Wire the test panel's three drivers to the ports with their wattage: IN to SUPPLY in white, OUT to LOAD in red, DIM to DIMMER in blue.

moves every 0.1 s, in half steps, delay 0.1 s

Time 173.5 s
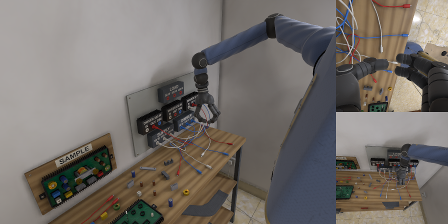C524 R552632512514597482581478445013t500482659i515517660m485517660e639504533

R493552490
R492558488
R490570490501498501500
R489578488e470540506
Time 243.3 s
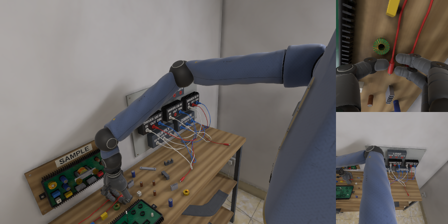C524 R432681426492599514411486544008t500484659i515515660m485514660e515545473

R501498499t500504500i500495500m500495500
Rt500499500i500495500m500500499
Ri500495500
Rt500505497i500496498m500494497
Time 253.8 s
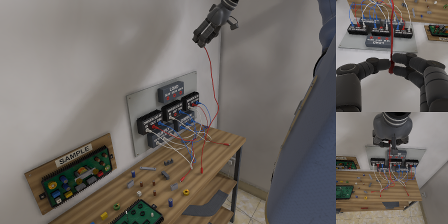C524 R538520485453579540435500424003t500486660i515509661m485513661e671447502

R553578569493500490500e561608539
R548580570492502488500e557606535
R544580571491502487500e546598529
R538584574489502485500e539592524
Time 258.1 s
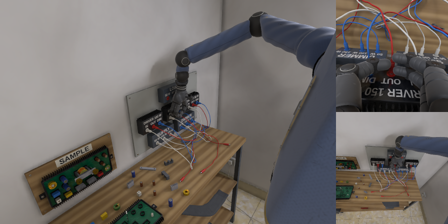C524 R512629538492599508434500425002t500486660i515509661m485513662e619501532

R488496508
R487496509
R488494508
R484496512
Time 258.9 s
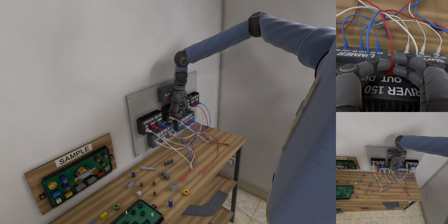C524 R511629539492599508434500425002t500487659i515509661m485514662e616501532

hold
hold
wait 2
R502496496
hold
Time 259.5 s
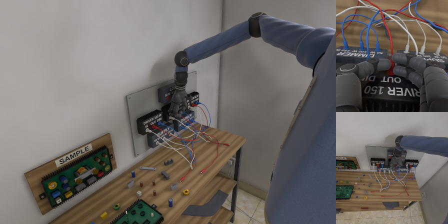C524 R511629539492599508434500425002t500487659i515509661m485514662e618501532

hold
hold
Rt500522484
Rt500511491i500493493m500488491
Rt500493497i500511498m500507497
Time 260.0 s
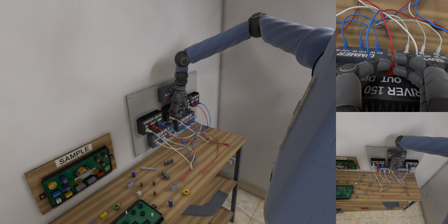C524 R511629539491599508434500425002t500487659i515509661m485514662e618501532

Rt500481501i500522499m500518498
Rt500478500i500522500m500520499
Rt500484501i500516501
Rt500494500i500507501m500506501
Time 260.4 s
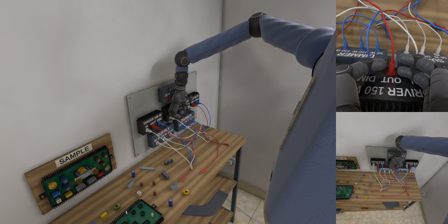C524 R511629539491599508434500425032t500472659i515526659m485527660e619501532

Rm500501500
R500496497t500499501
R506486492
R516478482
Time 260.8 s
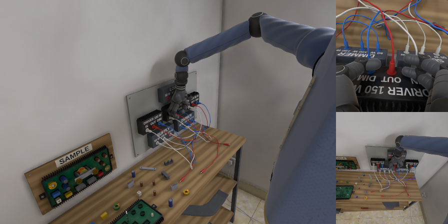C524 R511628539492599508434500425044t500466658i515533660m485533660e618501532

R528472466500502503500
R537472446501502504500t500501500
R545478422504502504500e544494500
R543484403504502504500e534492498
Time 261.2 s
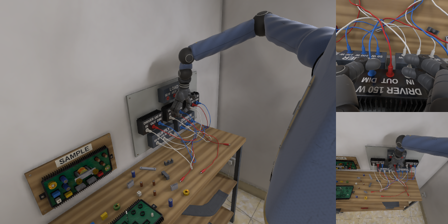C524 R517624532490599509433499425045t500465659i515533660m485533660e626500532

R534494384505502506500e518498499
R523504372505504506500
R509512369505504506500
R498520368505502506500e441508501
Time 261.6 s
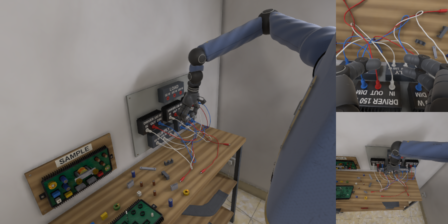C524 R524622509485598514432500427044t500466659i515533660m485533660e629498532

R487528371505502506500e411506495
R478532373504502507500e391508489
R469540379504504507500e371518481
R465542385505502506500e361524473
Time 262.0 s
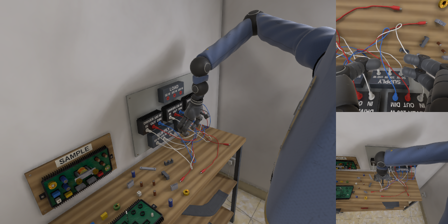C524 R521630479480596519430500429044t500466659i515533660m485533660e601499529

R462548391504502504500e360532466
R460550398504502507500e362538457
R458558402504502507500e361548447
R458566405505502506500
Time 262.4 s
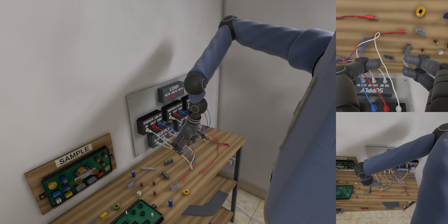C524 R513639459477595523428500430044t500466659i515533660m485533660e575504522

R464572414504502504500
R469574425504500504500
R479570445504500504500e430566453
R489562459e452556466
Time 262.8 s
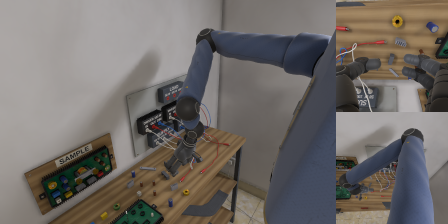C524 R505655441475593527427500431044t500466659i515533660m485533660e547518507

R497548473500500503500
R502534485500500503500
R503520494501500501500
R502506496
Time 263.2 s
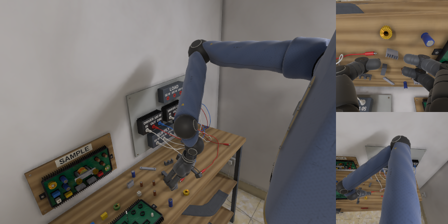C524 R503667435473592528427499432044t500466659i515533660m485533660e539529501

hold
hold
R499504499
R496514501
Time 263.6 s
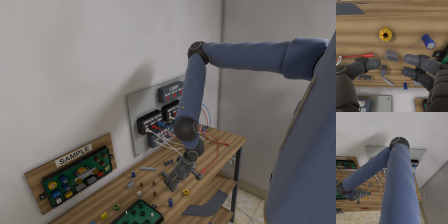C524 R503667435473592528427499431044t500466659i515533660m485533660e538530501

R494522505500502500500
R493524507
R490526507
R490530507
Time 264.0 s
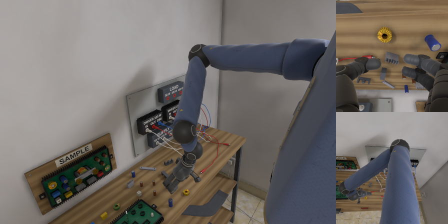C524 R502673437473592528427500432044t500466659i515533660m485533660e540534502

R493528507e508518503
R494520505e507512502
R493512501e510512505
R496508501e511510506
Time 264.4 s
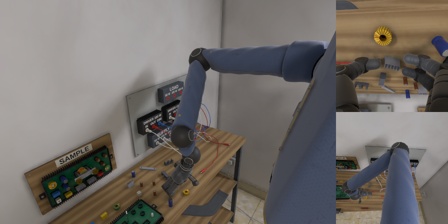C524 R500678438473592528426500432044t500466659i515533660m485533660e540537502

Re510508505
hold
hold
hold
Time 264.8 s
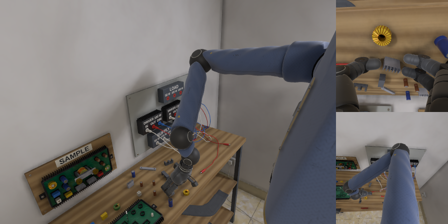C524 R500680439473592528427500432044t500466659i515533660m485533660e541538502

Rt500506500i500496500m500496501
Ri500495500
Rt500506500i500495500m500495500
Ri500495500m500495500
Rt500502500i500495500m500494500
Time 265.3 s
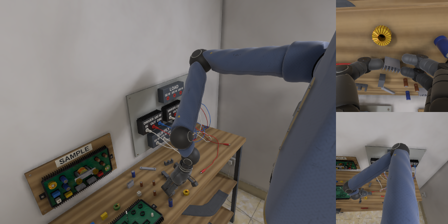C524 R500680439473592528427499432034t500472659i515528660m485528660e541538502

Rt500502500i500495500m500499500
Rt500497499i500495500
Ri500495500m500501499
Ri500495500
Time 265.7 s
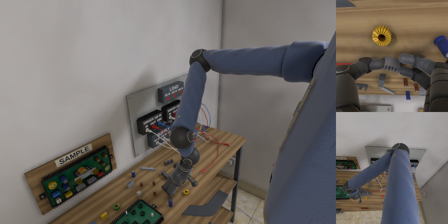C524 R500680439473592528427499432030t500472659i515523660m485527661e541538502

Rt500499500i500495500
Ri500495500
Ri500495500
Ri500495500
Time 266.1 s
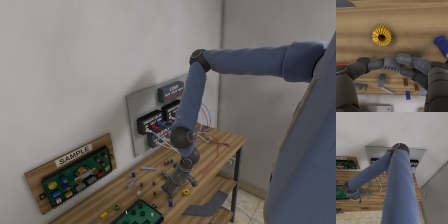C524 R500680439473592528427499432030t500470658i515517660m485527660e541538502

Ri500495500
Ri500495500
Ri500495500
Rt500503500i500499500
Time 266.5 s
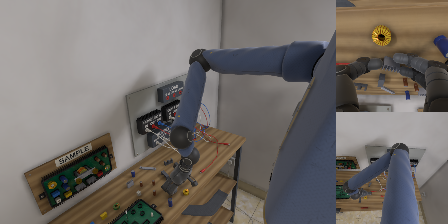C524 R500680439473592528427499432027t500470659i515511660m485527660e541538502

Rt500506499i500499499m500498499
Rt500506500i500497500m500497500
Rt500502500i500499500m500500501
Rt500502499i500499499m500498499
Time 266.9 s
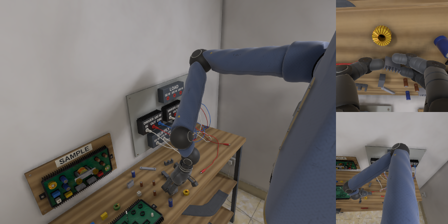C524 R500680439473592528427499432022t500474659i515509660m485527660e541538502

Rt500504498i500499498m500496498
Rt500505498i500498499
R502488496t500505498i500497499m500495498
R503476497t500505499
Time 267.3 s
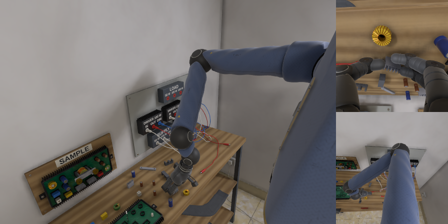C524 R500680439473592528427499432020t500475658i515507659m485527660e541538502

R511464500m500494499
R523456504m500494498
R543456512
R563462524e544466536
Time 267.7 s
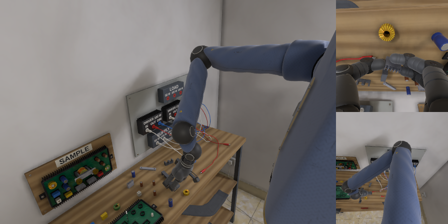C524 R503672440473592528427499432018t500476659i515505658m485528660e544532505

R578472543
R586480554501502499500
R590490564
R585492568e629494571
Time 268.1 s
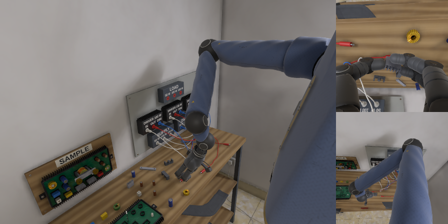C524 R521667450473592528426499432018t500476659i515505658m485528660e562528517

R578496569e632482563
R568498568e634480556
R561500569e651488551
R557500570e664498547
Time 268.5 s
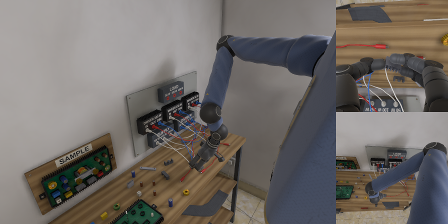C524 R535666463473592529426499433018t500476659i515505658m485528660e582525527

R552500574e673502539
R547504577e672504526
R541502582e668500516
R528502583e662518508
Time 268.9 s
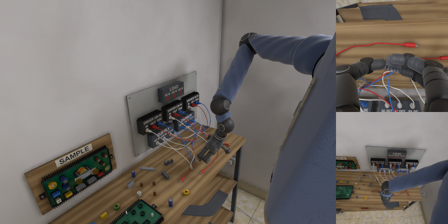C524 R547667480474592528426500433018t500476659i515505658m485528660e616524534

R514502580e654542499
R502500569e620544495
R492500556e580536492
R484500539e546528493
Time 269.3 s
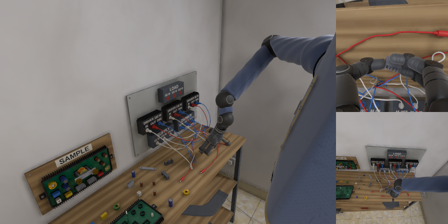C524 R550668497473592528426499433018t500476659i515505658m485528660e644530535

R484498523e524518497
R490496510e516512496
hold
hold
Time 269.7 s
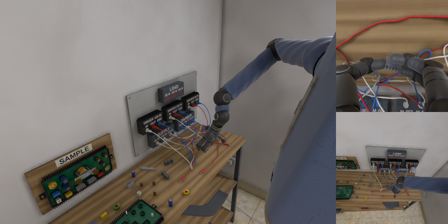C524 R548669504473592528426500433018t500476659i515505658m485528660e650534534

hold
hold
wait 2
R497496497
hold
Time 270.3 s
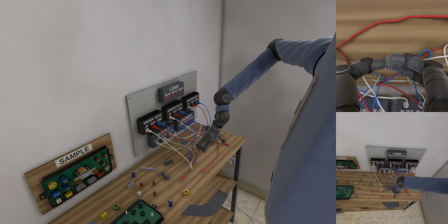C524 R548669504473592529426499433018t500476659i515505658m485528660e650534534

hold
hold
R493498504
R487498512
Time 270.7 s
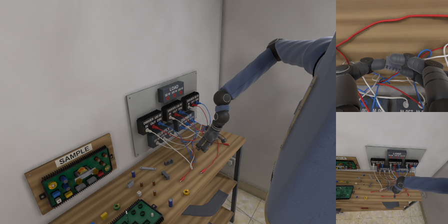C524 R547669504473592529426499433018t500476659i515505658m485528660e650534534

R479496519
R474496524
R469496529
R469498529e483492502
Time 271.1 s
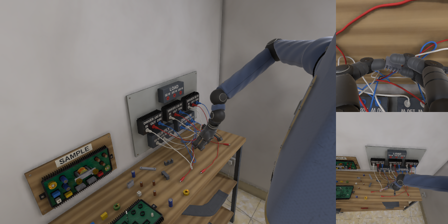C524 R541669510473592528426499432018t500476659i515505658m485528660e647534534

R468496527500496500500e487494501
R468496521500494500500e492502500
R466496507499490501500e494502503
R463496493497486503500
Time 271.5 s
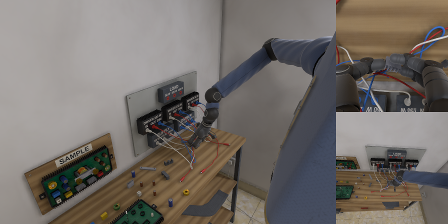C524 R534669515472592526429499429018t500476659i515505658m485528660e643533535

R465494486494486508500
R468492489491486511500t500506497i500499500m500494498
R474488502490490510500
R478486509490496510500
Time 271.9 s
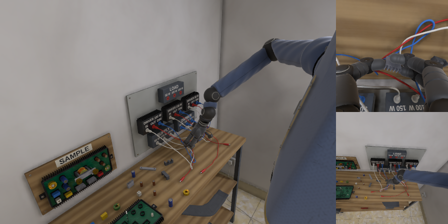C524 R527668514465592519436492423018t500476659i515504658m485528660e644534535

R483488511493500507500
R488492508
R493494504499500501500
hold
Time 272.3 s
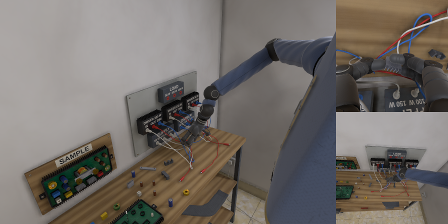C524 R524667516462591515437486424017t500476659i515504658m485528660e647534534

hold
hold
hold
R493496504
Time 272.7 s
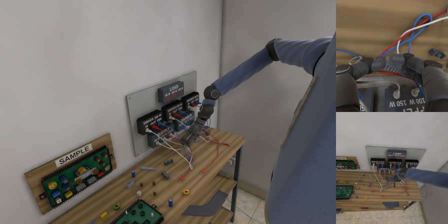C524 R524667516462591515437486424017t500476659i515504658m485528660e647534534

R485496511
R477498516503500497500e472494505
R474500522504500496500e463494504
R471506524509500495500e455498504
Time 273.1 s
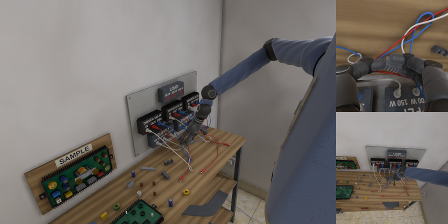C524 R519667520463591516437488423017t500476659i515504658m485528660e642533535

R477516522510500493500
R481526515512500492500
R488534511510500490500
R493532504507500493500
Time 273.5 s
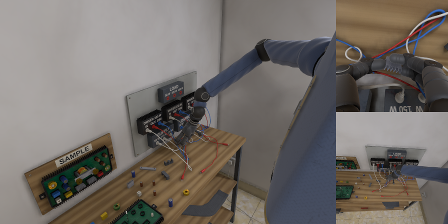C524 R515673525468592522437497423017t500476659i515504658m485528660e631535535

R497528503506500497500
R500522500
R501516499
R500508497
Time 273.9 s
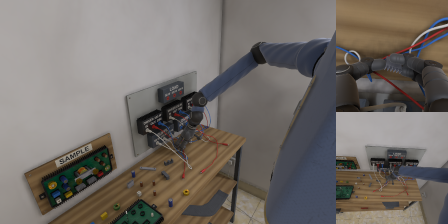C524 R515678525469592524437499423017t500476658i515504658m485528660e628537535

R500504497
R500502497
R500504497
hold
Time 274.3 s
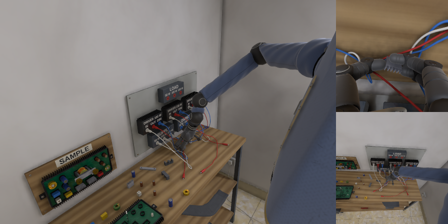C524 R515679525469592525437499423017t500477658i515504658m485528660e628538535

hold
hold
R501500499
R501498499
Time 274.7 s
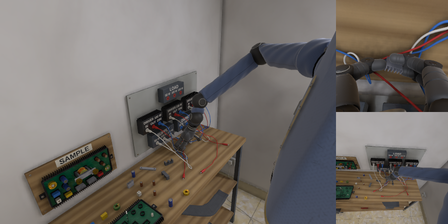C524 R515679525469592525437499423017t500477658i515504658m485529660e627538535

R501492499
R499484499500500497500e493488501
R497478500
R494478500
